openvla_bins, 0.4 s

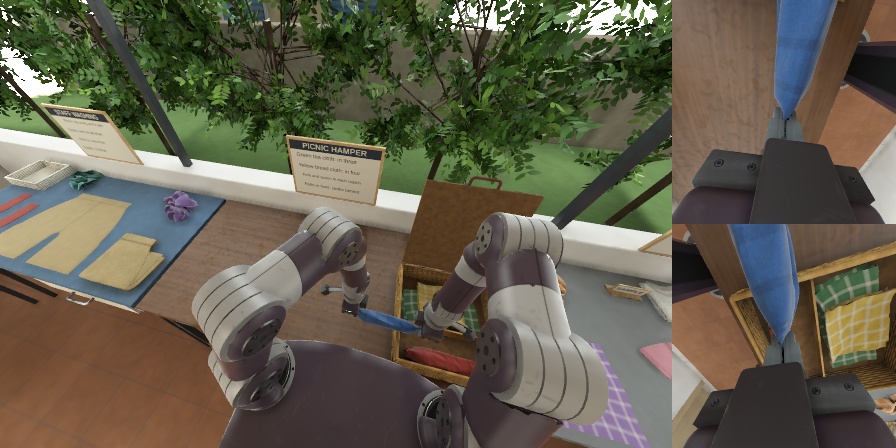R 284 350 728, 1 66 75, 32 -71 62, 7. L 54 296 776, 0 66 75, -30 71 -63, 6. Base. Head 15 48. Camera 959, 0 -67 -74

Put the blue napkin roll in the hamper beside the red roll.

128 128 128 128 128 128 17 128 128 128 128 128 128 15 127 120 128 128 128
